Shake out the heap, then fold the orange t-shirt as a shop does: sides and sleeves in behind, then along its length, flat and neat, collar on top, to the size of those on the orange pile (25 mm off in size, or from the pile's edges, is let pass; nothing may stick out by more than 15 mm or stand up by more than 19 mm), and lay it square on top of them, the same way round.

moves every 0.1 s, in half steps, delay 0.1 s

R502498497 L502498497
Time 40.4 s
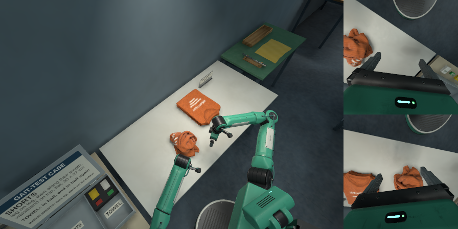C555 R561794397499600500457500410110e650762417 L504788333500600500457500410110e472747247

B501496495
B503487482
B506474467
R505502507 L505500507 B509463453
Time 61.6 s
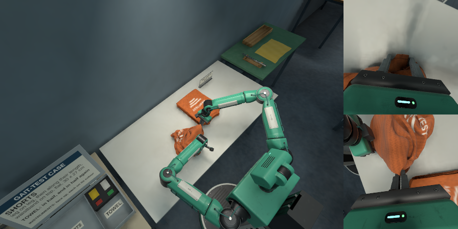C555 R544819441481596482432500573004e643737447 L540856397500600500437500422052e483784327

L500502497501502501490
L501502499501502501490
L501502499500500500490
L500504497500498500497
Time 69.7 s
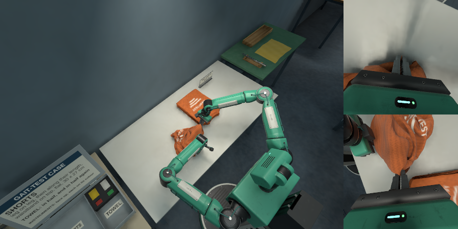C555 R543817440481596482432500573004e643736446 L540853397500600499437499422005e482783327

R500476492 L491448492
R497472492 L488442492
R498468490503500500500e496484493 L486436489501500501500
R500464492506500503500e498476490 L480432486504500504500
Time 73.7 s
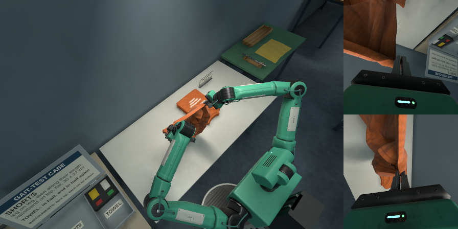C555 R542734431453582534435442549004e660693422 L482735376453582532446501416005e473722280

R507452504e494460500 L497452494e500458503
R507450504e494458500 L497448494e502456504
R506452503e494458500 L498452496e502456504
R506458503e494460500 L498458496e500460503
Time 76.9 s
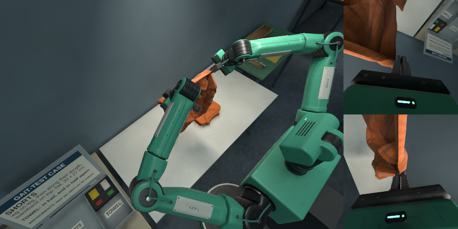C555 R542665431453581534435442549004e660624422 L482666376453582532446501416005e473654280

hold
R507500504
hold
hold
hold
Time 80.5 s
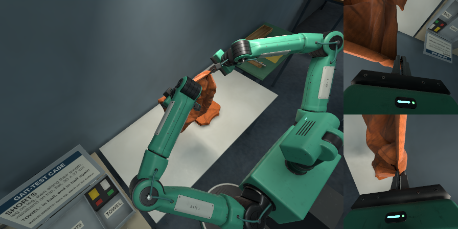C555 R541665430453581534435442549010e659624421 L483666376452582531446501416005e474652280

R507502504501502499540 L501500499
R504502501501502499539
hold
hold
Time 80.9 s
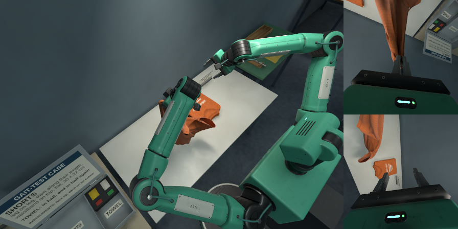C555 R541666431454582536435442549070e659624421 L483666377452582531447501415005e474652280

R503498497
hold
R503498497 L504496498
R501498496
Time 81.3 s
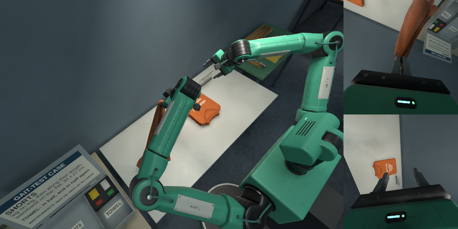C555 R541666431455582536435442549070e659623421 L483666376452582531447501415005e474652280

L506496500
R501498496
R501498496 L503494500
R501496496 L504492501
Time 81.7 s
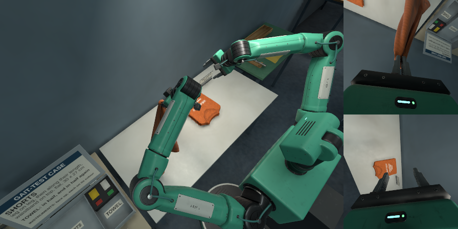C555 R541666430455582536435442549070e659623421 L483666377452582531447501415005e474652281

R501496496 L507492501
R501498496 L507492501
L507492501
R504498496 L507490501
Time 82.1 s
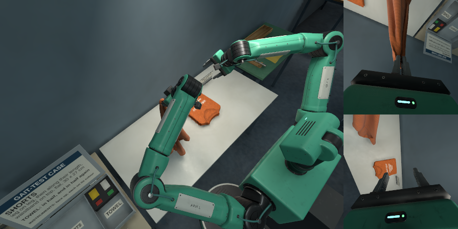C555 R541665430455582536435442549070e659623421 L484665378452582531447501415005e475651282

L507490501
R507500496494502503500 L509490503
R508502497489504506500 L510488504
R520510502483508509500 L511486505
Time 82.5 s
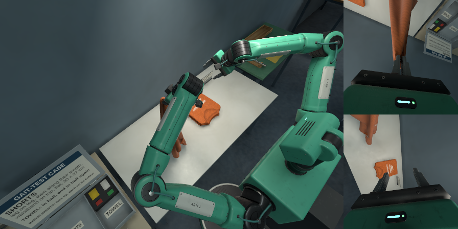C555 R541666429453582533437443553070e660624422 L485663379452582531447501415005e476650283

R534520510478510512500 L514486508e512482508
R547532517474510514500 L517484511e516474507
R559542522474510514500e562568548 L519482512e516476509
R563548524474512514500e567580549 L519480512e515482514
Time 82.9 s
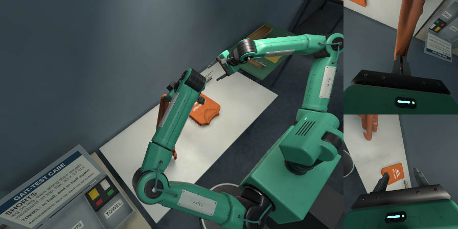C555 R551673433447582521447449567070e672634429 L488660381452582531447501415005e479645285

R562552522472512512500 L516482512
R553554517472512512500 L514482511501500501500
R541554506474512514500 L513484507
R528552494474508514500 L510484504501500501500
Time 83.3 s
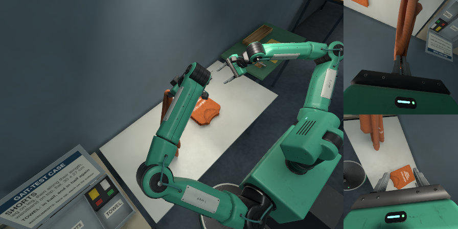C555 R562685438440580509459460582070e688651436 L491657385452582531447501415005e481642288

R516550483476504513500 L509484503502500504500
R511550480479502516500e531546508 L507486504503500506500
R508550480481500518500 L507486504503500506500
R508548480479500516500 L507486504504498507500
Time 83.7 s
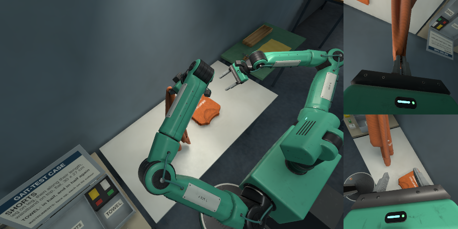C555 R565697434431572497465470588070e696662437 L493654386449580532446500416005e483640290

R508550480479500516500 L507486504504498507500
R507552481482500516500 L507488504503500506500
R505550480482500516500 L506488503503500506500
R505548480482500516500 L506488500504500504500
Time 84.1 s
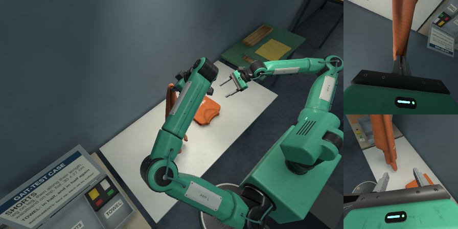C555 R566708431423562487468479592070e702674438 L494651388445577534447500415005e485638291

R505548480483500515500 L506488500504500504500
R504548479482500513500 L506490500503500506500
R502544480485500513500 L504490501503498506500
R502542483486500512500 L503490500
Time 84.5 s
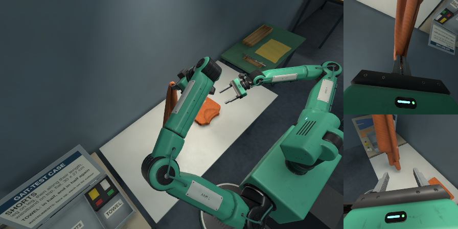C555 R567719428416551480470488595070e706683438 L495650389443574535447500415005e486637292

R501542482486498512500 L503492500503500503500
R499538480488498510500 L503492497503500506500
R501534482489500509500 L503492497
R501530484490500507500 L503494497503500503500
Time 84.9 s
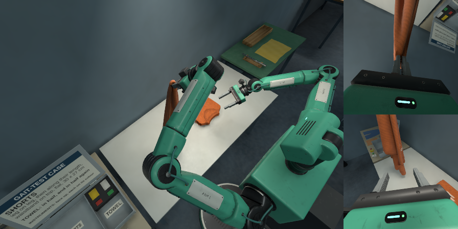C555 R567728425413542475470495595070e707689438 L496648390441572536447499415005e487636292

R500526486492500509500 L503494497
R498522487493500507500 L500494497501500501500
R500518489494500503500 L500496497500500503500
R501512490497500503500
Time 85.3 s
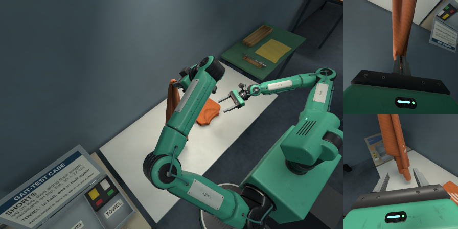C555 R567733423411537472470499595070e707694439 L496648391440571537447499415005e487636292

R500506492497500503500
R498502493
hold
L500496494
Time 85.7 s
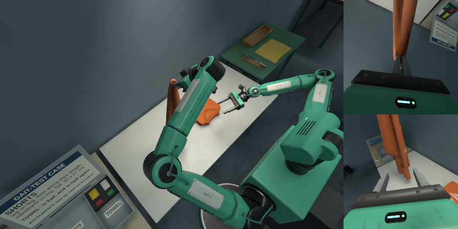C555 R567735422411535472470500595070e707695439 L496648391440571537447499415005e487636292

hold
hold
L501498496
hold
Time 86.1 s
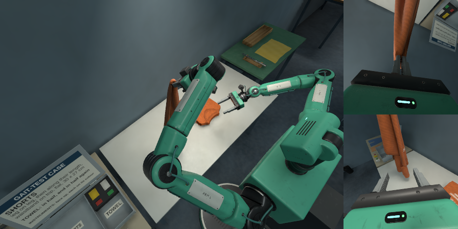C555 R567735422411535472470500595070e707695439 L496647390440571537447499415005e487636292

R498498493 L500498492
hold
hold
hold
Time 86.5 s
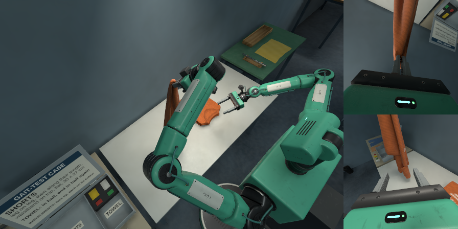C555 R566735422411535472470500595070e706695439 L496648390440571537447499415005e487636292

hold
hold
hold
hold
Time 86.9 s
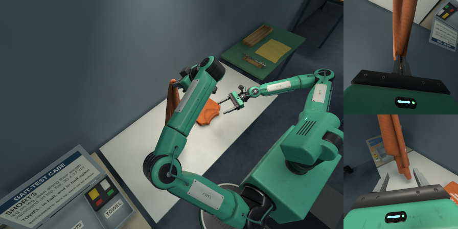C555 R566735422411535472470500595070e706695439 L496647390440571537447499415005e487636292

hold
hold
hold
hold
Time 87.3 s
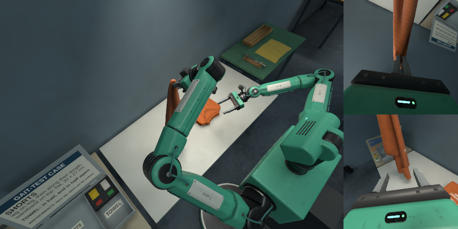C555 R566735422411535472470500595070e706695439 L496647390440571537447499415005e487636292

hold
hold
hold
hold
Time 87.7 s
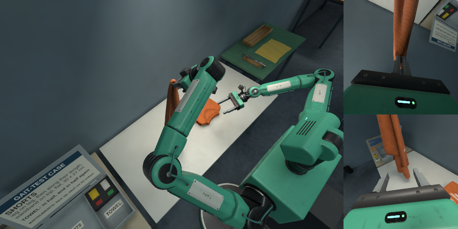C555 R566735422411535472470500595070e706695439 L496648390440571537447499415005e487636292

hold
hold
hold
hold
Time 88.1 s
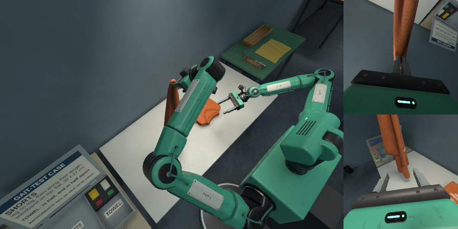C555 R566735422411535472470500595070e706695439 L496648390440571537447499415005e487636292

hold
hold
hold
hold
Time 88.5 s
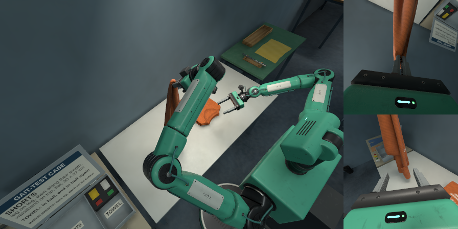C555 R566735422411535472470500595070e706695439 L496648390440571537447499415005e487636292

hold
hold
hold
hold
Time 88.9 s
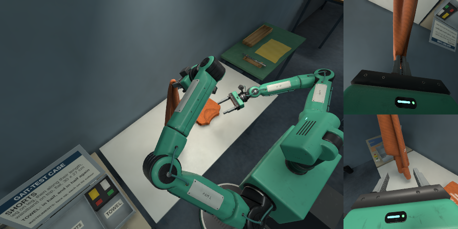C555 R566735422411535472470500595070e706695439 L496648390440571537447499415005e487636292

hold
hold
hold
hold
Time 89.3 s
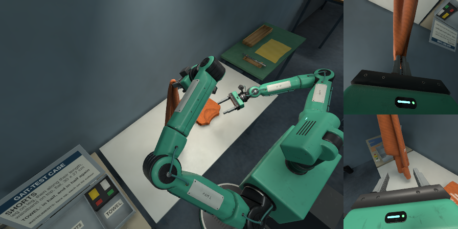C555 R566735422411535472470500595070e706695439 L496648390440571537447499415005e487636292

hold
hold
hold
hold
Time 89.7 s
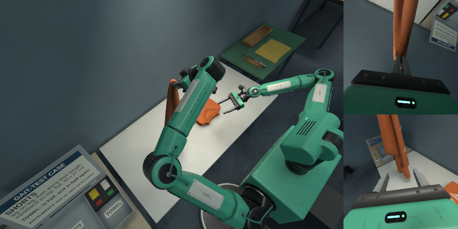C555 R566735422411535472470500595070e706695439 L496648390440571537447499415005e487636292

hold
hold
hold
hold
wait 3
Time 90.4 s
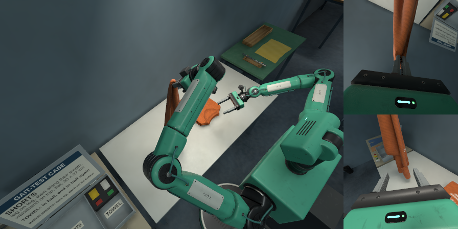C555 R566735422411535472470500595070e706695439 L496648390440571537447499415005e487636292

hold
hold
hold
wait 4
L500498494503498500500
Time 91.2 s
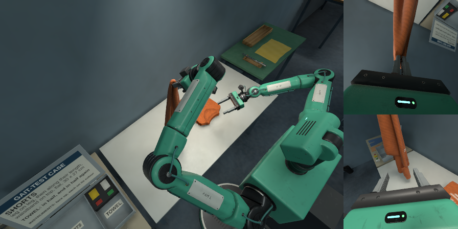C555 R566735422411535472470500595070e706695439 L496648390440571537447499415005e487636292

hold
R500498494 L500498497504496498500
R498498493 L499498499506494497500
R497500492500500503500 L499498499507492496500
